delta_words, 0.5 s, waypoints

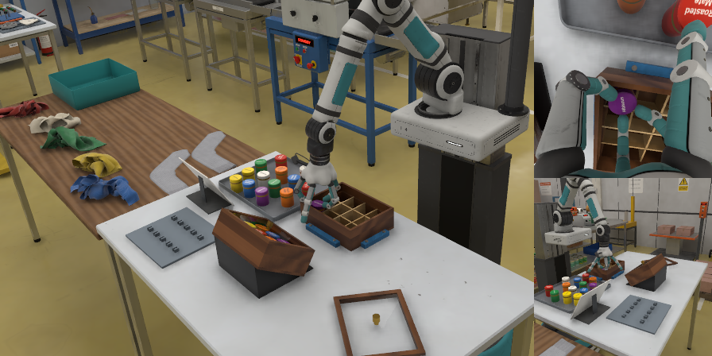R 59 981 1617, -9 100 3, 98 9 -16, 37, tips 0 -26 132, 106 -35 135, 16 21 133, -15 22 132, -101 -33 139. Base. Camera 1044, -5 48 88, 99 10 0

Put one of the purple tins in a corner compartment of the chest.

R down 2 tipaway 0 open 4t500497501i500500500m501501500r499501500l500500501 B500500500
